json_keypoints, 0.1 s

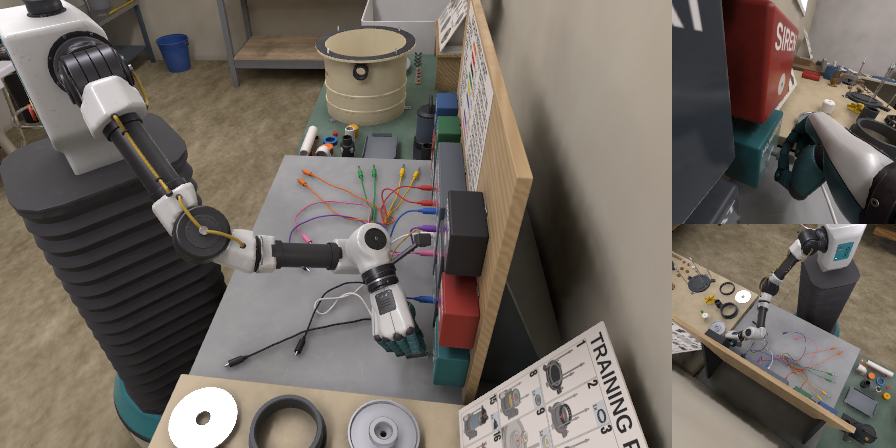R 293 -758 850, 21 -51 -83, -67 -70 26, 0, tips 16 35 106, 20 46 104, 7 44 63, -10 42 56, -22 42 51. Base. Camera -97 -1093 1583, 42 64 -64, 81 -58 -5
{"arm": {"points": [268.0, -696.8, 950.2, 299.8, -751.4, 847.7, 286.4, -765.4, 853.0], "thumb": [16.4, 35.0, 105.9], "index": [20.4, 45.5, 104.0], "middle": [6.7, 44.3, 63.1], "ring": [-10.4, 42.1, 56.3], "little": [-22.0, 42.1, 50.8]}, "base": [0.0, 0.0, 0.000]}

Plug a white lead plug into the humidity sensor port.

{"arm": {"points": [274.8, -703.5, 948.3, 306.2, -758.0, 845.6, 292.8, -771.9, 850.8], "thumb": [19.8, 55.6, 93.8], "index": [22.9, 33.0, 95.1], "middle": [6.7, 45.3, 62.6], "ring": [-10.4, 43.1, 55.3], "little": [-21.6, 42.1, 50.6]}, "base": [0.3, -0.2, 0.000]}
